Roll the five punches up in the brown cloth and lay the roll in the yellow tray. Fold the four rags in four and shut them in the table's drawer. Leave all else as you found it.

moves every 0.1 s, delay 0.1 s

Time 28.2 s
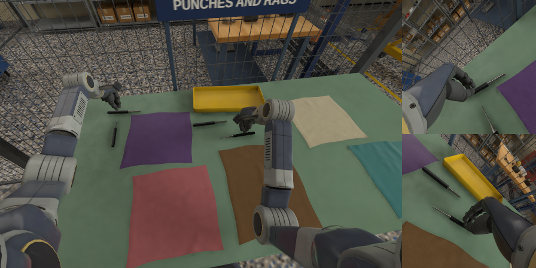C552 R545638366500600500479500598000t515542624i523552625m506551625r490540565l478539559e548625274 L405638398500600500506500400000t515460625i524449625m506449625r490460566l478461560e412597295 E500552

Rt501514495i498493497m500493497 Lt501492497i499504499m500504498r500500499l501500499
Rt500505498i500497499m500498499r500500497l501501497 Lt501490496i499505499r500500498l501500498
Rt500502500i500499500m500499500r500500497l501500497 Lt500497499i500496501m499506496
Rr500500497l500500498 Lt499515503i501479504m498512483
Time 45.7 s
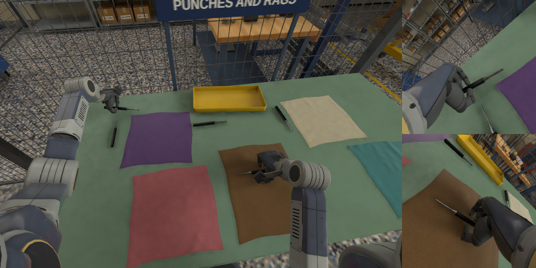C552 R557649324500600500486500599014t518527607i517567608m506543574r490541565l478539558e553630229 L405642397500600500506500400002t517466607i518443608m506456564r490458557l478459552e413599294 E500552

Rr500500502
Rr500499501l500500501
R501494499r500499501
R501484499
R499474501
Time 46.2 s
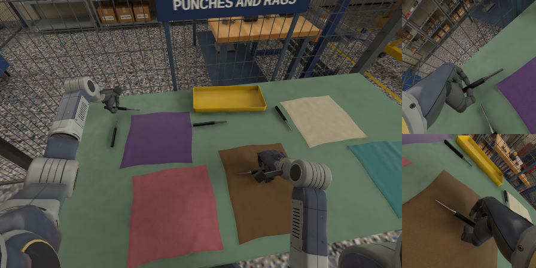C552 R557646324500600500486500599014t518527607i517567608m506543574r490540566l478539559e553631231 L405642397500600500506500400002t517466607i518443608m506456564r490458557l478459552e413599294 E500552

R496466504
R489468512
R479479524
R472489532
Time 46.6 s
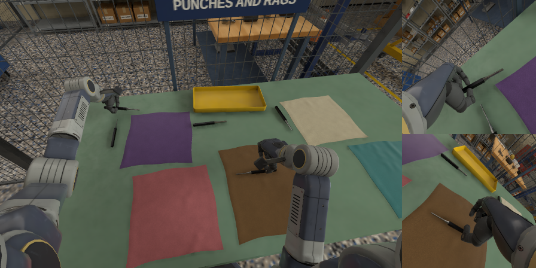C552 R550634332500600500486500599014t518526607i517567608m506543574r490540566l478539559e552632245 L405642397500600500506500400002t517466607i518443608m506456564r490458557l478459552e413599294 E500552

R469495535500499500500
R469497535
R469497535
R469497535
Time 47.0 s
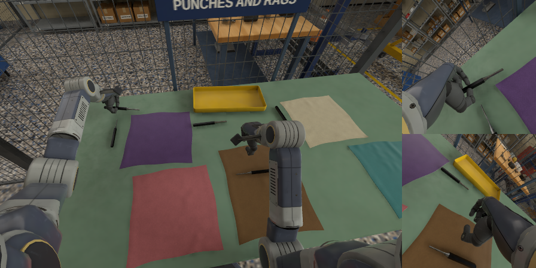C552 R536632347500600500486500599014t518526607i517567608m506543574r490540566l478539559e549630261 L405642397500600500506500400002t517467607i518443608m506456564r490458557l478459552e413599294 E500552

R469498535
R468498535
R469498535501499500500
R469498535
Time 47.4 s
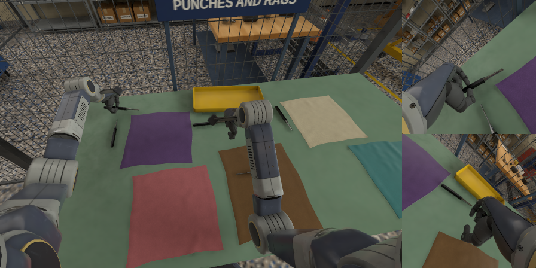C552 R522632363500600499485501599014t518526607i517567608m506543574r490540566l478539559e544624274 L405642397500600500506500400002t517467607i518443608m506456564r490458557l478459552e413599294 E500552

R469497535e482482528
R473502533
R478512528
R486520521
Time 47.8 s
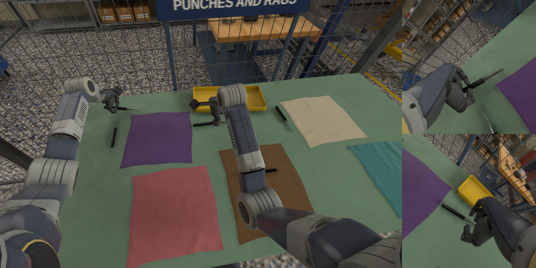C552 R511635377501600499484501599014t518526607i517567608m506543574r490540566l478539559e538617284 L405642397500600500506500400002t517467607i518443608m506456564r490458557l478459552e413599293 E500552

R495523513
R500518506
R502509501
hold
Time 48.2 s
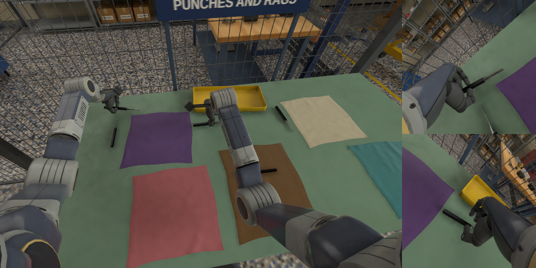C552 R509641380500600500484500599014t518526607i517567608m506543574r490540566l478539559e538617285 L405642397500600500506500400002t517467607i518443608m506456564r490458557l478459552e413599293 E500552

hold
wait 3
R501499498
hold
hold
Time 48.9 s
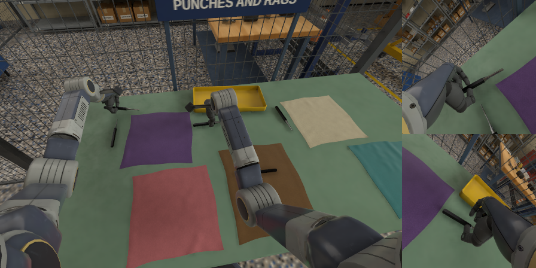C552 R510641380500600500485500599014t518526607i517567608m506543574r490540566l478539559e538617285 L405642397500600500506500400002t517467607i518443608m506456564r490458557l478459552e413599293 E500552

hold
R501503499
R501507500
R502510500
R502512500
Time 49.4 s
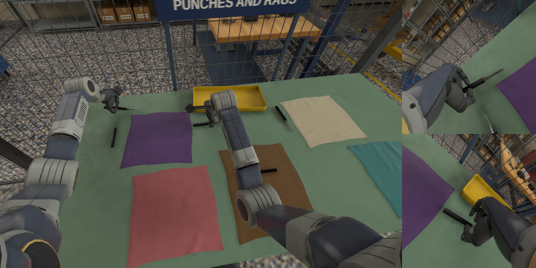C552 R510643380500600500485500599014t518526607i517567608m506543574r490540566l478539559e538618284 L405642397500600500506500400002t517467607i518443608m506456564r490458557l478459552e413599293 E500552

R501512499
R501511499
R501510499
R501508499
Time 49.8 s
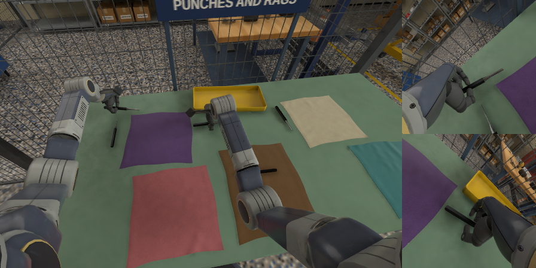C552 R510649380500600500485500599014t518526607i517567608m506543574r490540566l478539559e539619283 L405642397500600500506500400002t517467607i518443608m506456564r490458557l478459552e413599293 E500552

R501505499
hold
hold
Rt500505500i500495501
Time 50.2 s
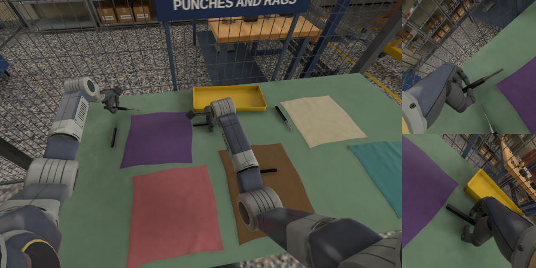C552 R510650381500600501485499599014t518526607i518567607m506543574r490540566l478539559e539619283 L405642397500600500506500400002t517467607i518443608m506456564r490458557l478459552e413599294 E500552

hold
hold
Rt500502500i501495500
Rt500502500i501495500
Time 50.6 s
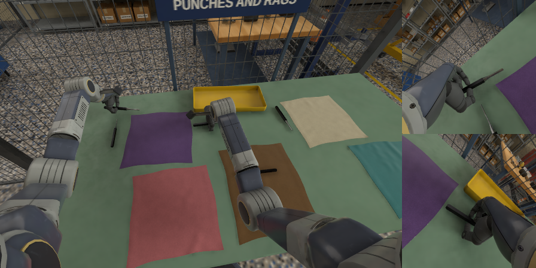C552 R510650381500600501485499599005t518532607i518561608m506543574r490540566l478539559e539619283 L405642397500600500506500400002t517467607i518443608m506456564r490458557l478459552e413599294 E500552

Ri500499500
Rt500499499i500500499
Rt500501498i500497498m500500498r500500498l501501499
R501501498t500502499m500500497r500500497l501501497
Rm500500497
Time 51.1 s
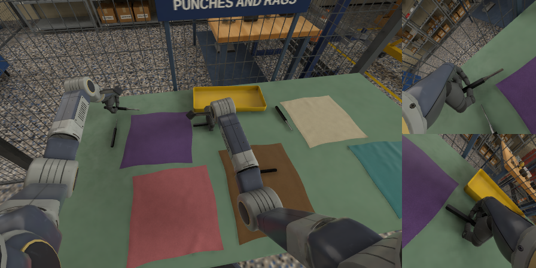C552 R510650380500600500485500599004t518532606i518559607m506543573r490540564l479539558e539619283 L405642397500600500506500400002t517467607i518443608m506456564r490458557l478459552e413599294 E500552

Rt500503499i500497500m500500497r500500497l501500497
Rm500500497r500500497
Ri501496499m500500497l500500498
R501499499m500500497r500500497l500500498
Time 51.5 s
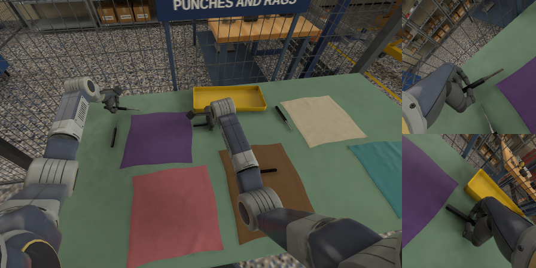C552 R510650380500600500485500599003t518533606i518559607m507543568r490540561l479540555e539619283 L405642397500600500506500400002t517467607i518443608m506456564r490458557l478459552e413599294 E500552

R501497499
R500494499m500500497r500501498l500501498
R500491499
R501490499
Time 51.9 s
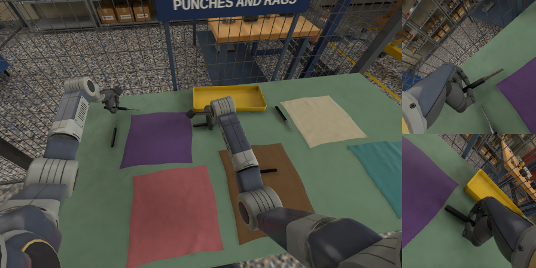C552 R510648380500600500485500599003t518533606i519558607m507543565r490541559l478540553e539619283 L405642397500600500506500400002t517467607i518443608m506456564r490458557l478459552e413599293 E500552

R501489499t500503499i500496499m500501499r500501499l500501499
R501489499
R501489499r500501499
R501490499i501496498
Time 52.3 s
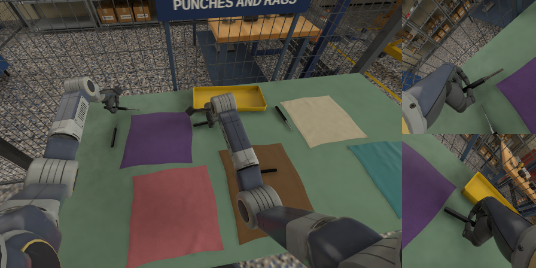C552 R510644380500600500485500599003t518533606i518558608m507544564r490542558l478541552e538618284 L405642397500600500506500400002t517467607i518443608m506456564r490458557l478459552e413599293 E500552

R501492499
R501494499
hold
hold
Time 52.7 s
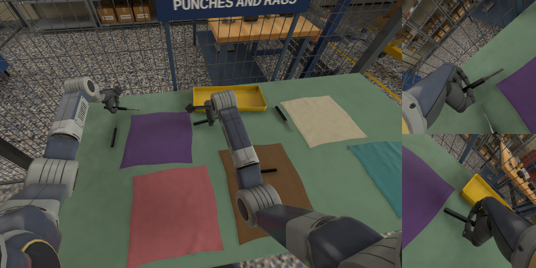C552 R510642380500600500485500599003t518533606i519558608m507544564r490542557l478541552e538617284 L405642397500600500506500400002t517467607i518443608m506456564r490458557l478459552e413599293 E500552

hold
R502492498
R503485497
R505481494
R508480491
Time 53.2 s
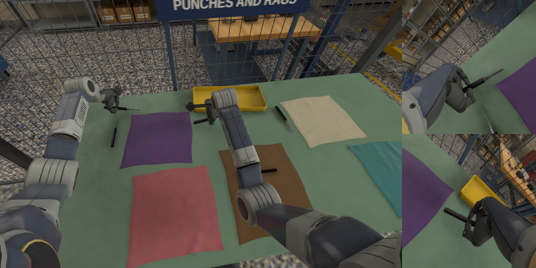C552 R511637379500600500485500599003t518533606i519558608m507544564r490542557l478541552e538617285 L405642397500600500506500400002t517467607i518443608m506456564r490458557l478459552e413599293 E500552

R514485484
R519492478
R522497475
R523498474
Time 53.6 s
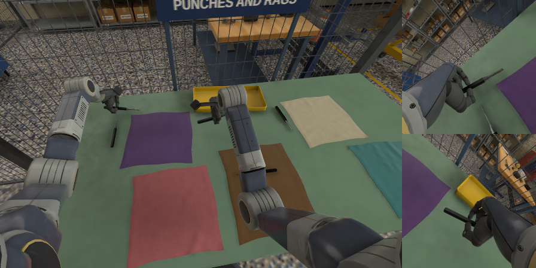C552 R518633371500600501485499599003t518533606i519558608m507544564r490542557l478541552e541621280 L405642397500600500506500400002t517467607i518443608m506456564r490458557l478459552e413599293 E500552

R523499474
R522499474
R522499474499501500500
R522499474
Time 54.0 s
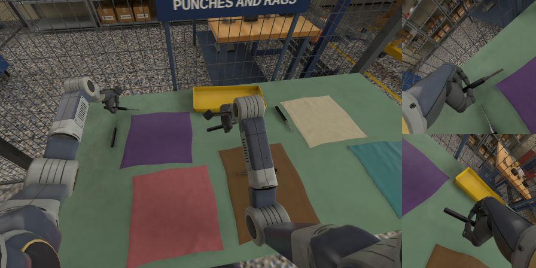C552 R526633361500600501485499599003t518533606i519558608m507544564r490542557l478541552e545626272 L405642397500600500506500400002t517467607i518443608m506456564r490458557l478459552e413599294 E500552

R522499474
R523498474
R523498474 Lt499496498i501504498
R522499474
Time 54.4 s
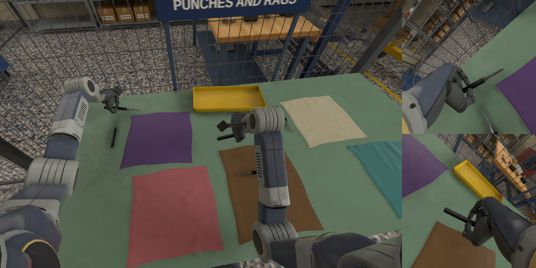C552 R536633350500600500486500599003t518533606i519558608m507544564r490542557l478541552e548629263 L405642397500600500506500400002t517467607i518443608m506456564r490458557l478459552e413599294 E500552

R522499474
R521499474
R522499474
R522499474
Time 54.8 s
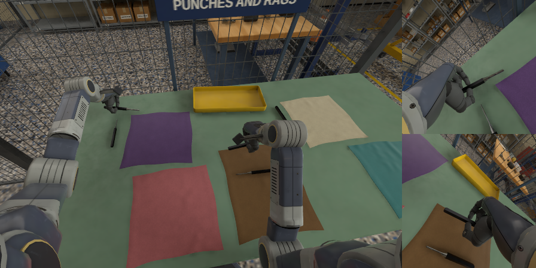C552 R546632338500600500486500599003t518533606i519558608m507544564r490542557l478541552e551631254 L405642397500600500506500400002t517466607i519443608m506456564r490458557l478459552e413599294 E500552

R522499474
R521500476500501500500
R516507481
R510514488
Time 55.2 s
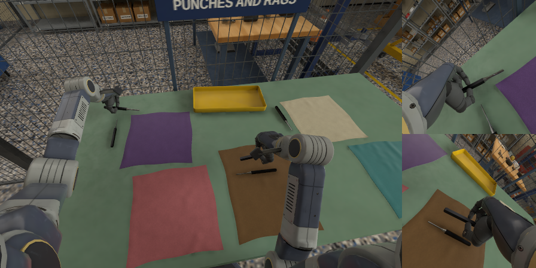C552 R555634328500600500487500599003t518533606i519558608m507544564r490542557l478541552e552632245 L405642397500600500506500400002t517466607i519443608m506456564r490458557l478459552e413599294 E500552

R505516494
R502515497
R501509499
R500502499
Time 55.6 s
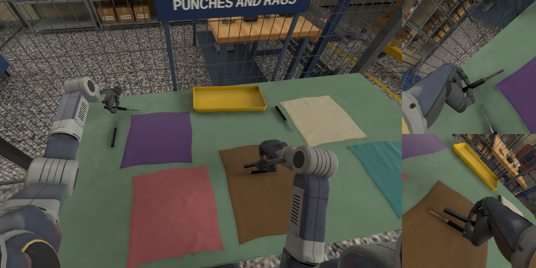C552 R556640327500600500486500599003t518533606i519558608m507544564r490542557l478541552e553632238 L405642397500600500506500400002t517466607i519443608m506456564r490458557l478459552e413599294 E500552

hold
hold
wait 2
Ri501495497
R500499499
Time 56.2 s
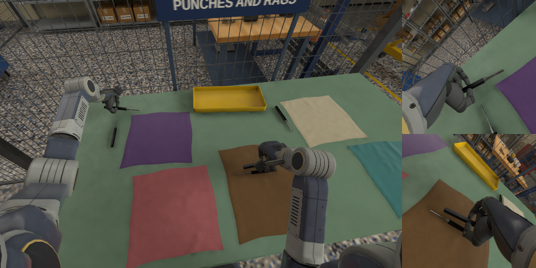C552 R556640327500600500486500599003t518533606i519558608m507544564r490542557l478541552e553632238 L405642397500600500506500400002t517466607i519443608m506456564r490458557l478459552e413599294 E500552

hold
hold
hold
R500503499
R500508498
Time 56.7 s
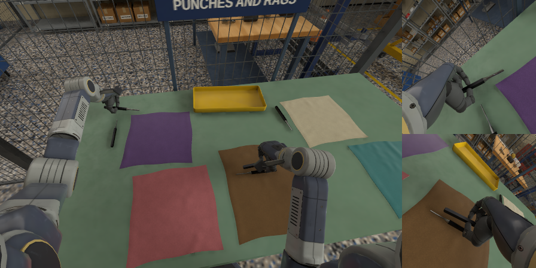C552 R556640327500600500486500599003t518533607i519558608m507544564r490542557l478541552e553632238 L405642397500600500506500400002t517466607i519443608m506456564r490458557l478459552e413599294 E500552

R501510497500501501500
R501510498
R501509498500501500500
R500508498
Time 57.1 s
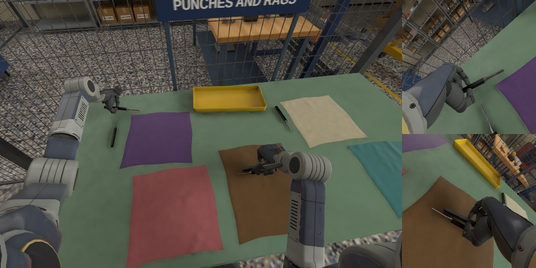C552 R556645326500600500488500599003t518533607i519558608m507544564r490542557l478541552e553631234 L405642397500600500506500400002t517466607i519443608m506456564r490458557l478459552e413599294 E500552

hold
hold
R501500499
hold
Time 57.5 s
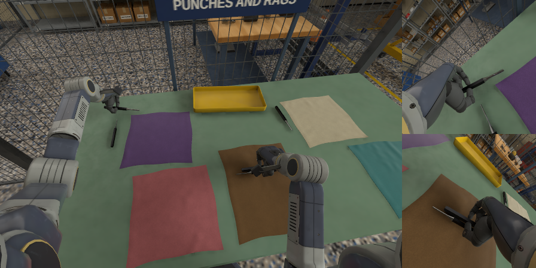C552 R556646326500600500488500599003t518533607i519558608m507544564r490542557l478541552e553631233 L405642397500600500506500400002t517466607i519443608m506456564r490458557l478459552e413599294 E500552

Rt500502499i500497498
Rt500501500i500499500
Rt500499500i500501500
Rt500498500i500502500
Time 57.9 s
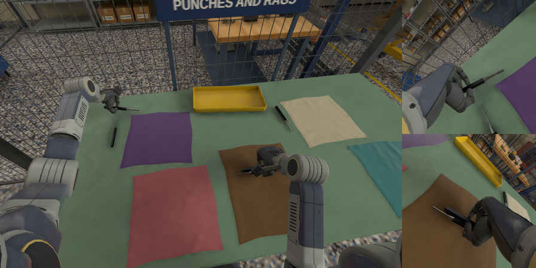C552 R556646326500600500488500599004t518532607i518558608m507544564r490542557l478541552e553631233 L405642397500600500506500400002t517466607i519443608m506456564r490458557l478459552e413599294 E500552

Rt500496501i500504500
Rt500494500i500507500m500500502r500500501l500499501
Ri499507500m500499505r500498503l501498503
Rt499498499m500500506r500499506l501498503
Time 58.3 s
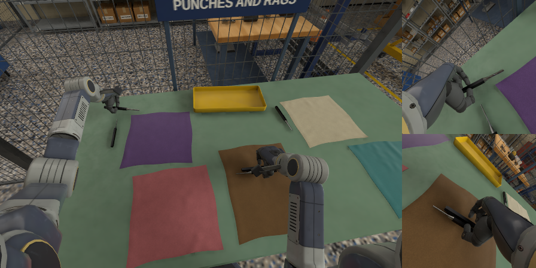C552 R556646326500600500488500599013t518527607i518566608m507544568r490541559l479540554e553631233 L405642397500600500506500400002t517466607i519443608m506456564r490458557l478459552e413599294 E500552

Rm500500506r500499505l501499505
Rm500500505r500500504
Rl500500503
Rr500500502l500500502
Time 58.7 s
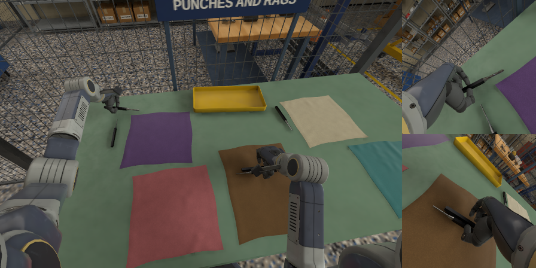C552 R556646326500600500488500599013t517527606i517567608m507544574r490540565l479539558e553631233 L405642397500600500506500400002t517466607i519443608m506456564r490458557l478459552e413599294 E500552

hold
Rl500500501
hold
R500498499
R500490499
R501481499
